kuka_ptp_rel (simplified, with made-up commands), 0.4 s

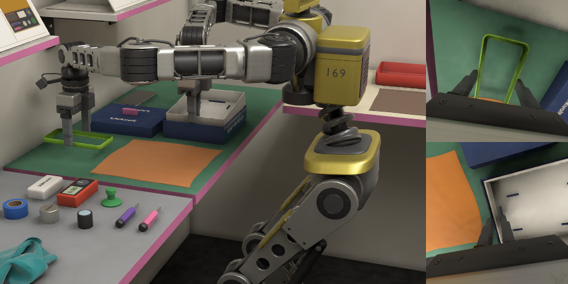R joints 96 5 -96 108 95 -83 103, 304 53 66, 0 -1 -100, -1 -100 1, 17. L joints 92 37 -99 72 -86 82 -144, 550 234 44, 2 0 -100, 0 -100 0, 80. Torso joints 323. Base. Camera -311 1713 639, 30 -89 -34, -95 -32 0

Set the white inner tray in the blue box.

R: PTP_REL {A1 3.32, A2 2.36, A3 3.72, A4 0.73, A5 3.05, A6 -3.18, A7 -4.75}
L: PTP_REL {A1 5.69, A2 11.82, A3 -0.46, A4 27.86, A5 -1.25, A6 1.37, A7 35.49}
L: GRIP(77.4)
